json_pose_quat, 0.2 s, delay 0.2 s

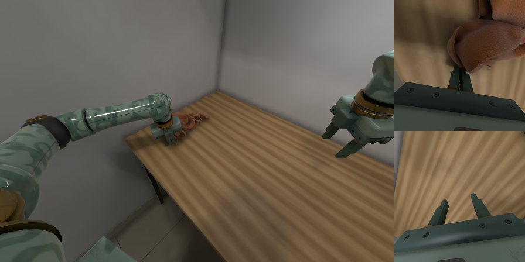R 585 -190 974, 11 -6 -99, -92 -39 -8, 55. L 525 321 806, 17 2 -98, 74 -66 11, 4. Base. Head 26 43. Camera 191 36 1264, 66 32 -68, 43 -90 0
{"right": {"position": [0.585, -0.190, 0.974], "rotation": [0.007, -0.831, 0.553, -0.064], "gripper": 0.055}, "left": {"position": [0.525, 0.321, 0.806], "rotation": [0.026, 0.908, 0.409, 0.083], "gripper": 0.004}, "base": [0.000, 0.000, 0.000], "head": [0.448, 0.752]}

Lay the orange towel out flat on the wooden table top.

{"left": {"position": [0.525, 0.315, 0.837], "rotation": [0.024, 0.923, 0.375, 0.083], "gripper": 0.005}}
